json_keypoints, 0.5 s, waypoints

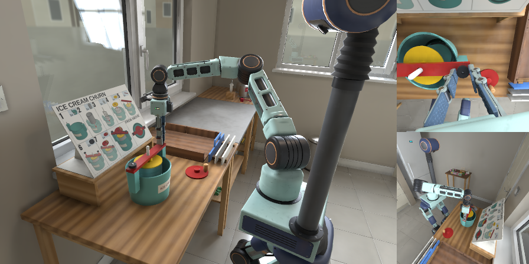R 558 -28 220, 0 0 -100, 41 -91 0, 28. Base. Camera -73 742 687, 46 -79 -40, -86 -51 4
{"arm": {"points": [558.0, -27.7, 340.5, 548.5, -5.7, 220.4, 568.4, -49.9, 220.5]}, "base": [0.0, 0.0, 0.000]}

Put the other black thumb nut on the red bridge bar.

{"arm": {"points": [557.8, -27.6, 339.5, 560.4, -8.2, 219.5, 556.1, -47.6, 219.6]}, "base": [-0.1, -0.2, 0.000]}
